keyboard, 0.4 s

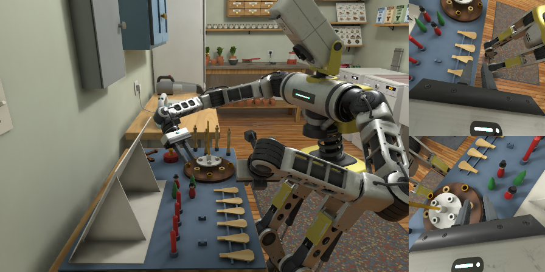R -63 469 991, 52 69 -50, -70 1 -72, 29. L 133 401 695, -1 71 70, 100 0 1, 21. Base. Camera 562, 0 35 94, 100 0 0

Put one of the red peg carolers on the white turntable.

R> a36 f4 s63 i2 e11 j3
